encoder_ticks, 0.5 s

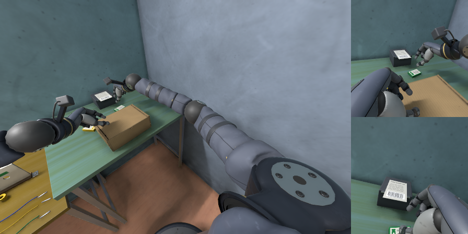R joints 76 19 -60 58 51 -46 44, 802 -84 90, 29 40 -87, 95 -4 29, 17, tips 15 25 124, 15 70 125, 7 44 75, -10 40 66, -22 39 59. L joints 98 39 -99 111 -136 43 -64, 589 0 120, 17 -69 -71, -99 -11 -12, 14, tips 15 -26 124, 16 -68 125, 6 -44 75, -10 -40 66, -21 -39 59. Torso joints 555. Base. Camera 121 -46 446, 64 -42 -65, -55 -83 0
2918,2267,1361,2704,2627,1524,2544,17,15,25,124,15,70,125,7,44,75,-10,40,66,-22,39,59,3169,2494,927,3313,496,2539,1324,14,15,-26,124,16,-68,125,6,-44,75,-10,-40,66,-21,-39,59,555,0,0,2048

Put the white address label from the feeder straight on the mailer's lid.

2912,2229,1320,2714,2384,1623,2605,17,15,24,124,15,70,125,7,43,74,-10,40,66,-22,39,59,3143,2542,938,3325,455,2484,1323,14,15,-27,124,15,-68,125,6,-44,75,-10,-41,66,-21,-39,59,555,0,0,2048
